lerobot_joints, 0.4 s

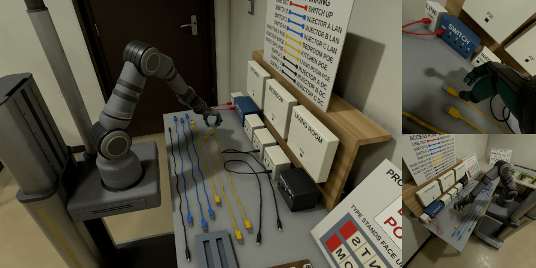R joints -29 31 17 113 -85 29 122, 434 299 815, 1 14 -99, 100 -4 0, 22, tips 12 22 104, 20 56 105, 5 57 105. Torso joints 497. Base. Camera 259 -663 1455, 10 81 -58, 98 -17 -7
{"j1.pos": -29.3, "j2.pos": 31.5, "j3.pos": 17.4, "j4.pos": 112.6, "j5.pos": -85.1, "j6.pos": 28.9, "j7.pos": 122.2, "grip.pos": 27, "thumb_x.pos": 12.2, "thumb_y.pos": 22.3, "thumb_z.pos": 104.3, "index_x.pos": 19.6, "index_y.pos": 56.3, "index_z.pos": 105.1, "middle_x.pos": 5.1, "middle_y.pos": 56.6, "middle_z.pos": 104.8, "t1.pos": 496.6, "forward.pos": 0.0, "left.pos": 0.0, "turn_left.pos": 0.0}

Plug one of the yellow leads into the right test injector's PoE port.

{"j1.pos": -31.3, "j2.pos": 37.8, "j3.pos": 14.7, "j4.pos": 111.2, "j5.pos": -97.7, "j6.pos": 26.1, "j7.pos": 132.2, "grip.pos": 28, "thumb_x.pos": 12.4, "thumb_y.pos": 22.3, "thumb_z.pos": 104.6, "index_x.pos": 19.6, "index_y.pos": 56.7, "index_z.pos": 105.0, "middle_x.pos": 5.1, "middle_y.pos": 57.5, "middle_z.pos": 104.6, "t1.pos": 496.6, "forward.pos": 0.0, "left.pos": -0.1, "turn_left.pos": 0.0}
